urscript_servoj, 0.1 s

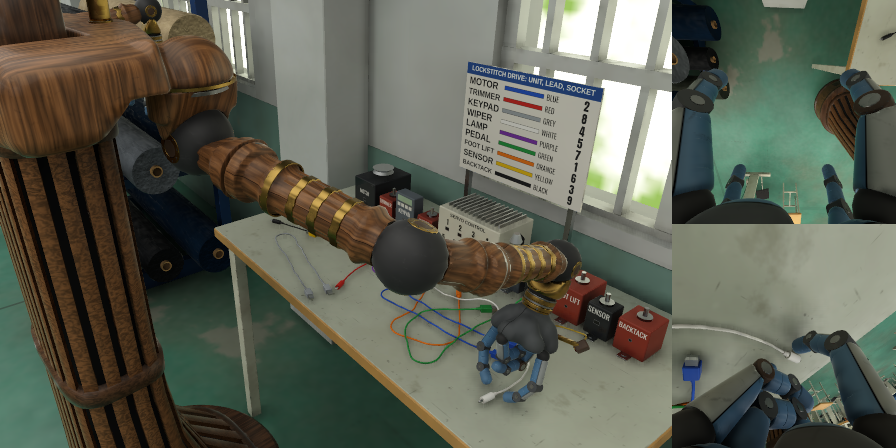R joints 83 80 -109 81 87 -94 -168, 452 -678 823, -41 7 -91, -90 16 41, 0, tips 0 33 125, 29 0 176, -1 -29 69, -29 0 176. L joints 107 95 -76 115 100 -100 142, 400 649 1162, 0 0 -100, 67 -74 0, 195, tips 0 110 179, 110 0 179, 0 -110 179, -110 0 179. Torso joints 341. Base. Camera -351 -1149 1640, 57 69 -45, 77 -64 -2
servoj([1.4401, 1.3942, -1.8994, 1.4221, 1.5208, -1.6370, -2.9407]) # right
rq_move(255) # right
set_thumb([0.000, 0.033, 0.125]) # right
set_index([0.029, 0.000, 0.176]) # right
set_middle([-0.001, -0.029, 0.069]) # right
set_ring([-0.029, 0.000, 0.176]) # right
servoj([1.8641, 1.6528, -1.3335, 2.0093, 1.7510, -1.7450, 2.4781]) # left
rq_move(0) # left
set_thumb([0.000, 0.110, 0.179]) # left
set_index([0.110, 0.000, 0.179]) # left
set_middle([0.000, -0.110, 0.179]) # left
set_ring([-0.110, 0.000, 0.179]) # left
set_torso([0.341])
set_base([0.000, 0.000, 0.0000])

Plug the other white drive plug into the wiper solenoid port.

servoj([1.4433, 1.3817, -1.9069, 1.4185, 1.5091, -1.6281, -2.9429]) # right
set_thumb([0.000, 0.033, 0.123]) # right
set_index([0.012, 0.000, 0.167]) # right
set_middle([0.001, -0.026, 0.059]) # right
set_ring([-0.012, 0.000, 0.167]) # right
set_base([0.000, 0.000, -0.0001])
